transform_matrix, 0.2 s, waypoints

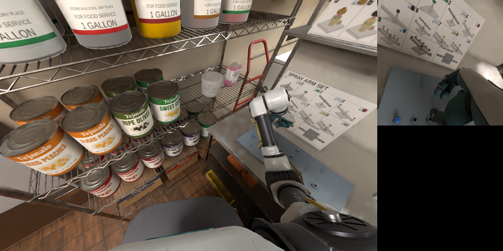R 437 -503 1036, 1 -2 -100, 5 -100 2, 25, tips 15 27 124, 23 67 125, 7 67 125, -10 40 66, -21 39 59. Base. Camera 71 -16 1525, 65 -8 -76, -13 -99 0
matrix: 0.999 0.045 0.011 0.437 0.046 -0.999 -0.015 -0.503 0.010 0.016 -1.000 1.036; gripper: 0.025; thumb: 0.015 0.027 0.124; index: 0.023 0.067 0.125; middle: 0.007 0.067 0.125; ring: -0.010 0.040 0.066; little: -0.021 0.039 0.059
base: 0.000 0.000 0.000

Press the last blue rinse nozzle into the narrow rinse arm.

matrix: 0.981 0.192 -0.002 0.456 0.192 -0.981 -0.002 -0.469 -0.002 0.001 -1.000 0.949; thumb: 0.016 0.026 0.124; ring: -0.010 0.040 0.067; little: -0.021 0.039 0.058
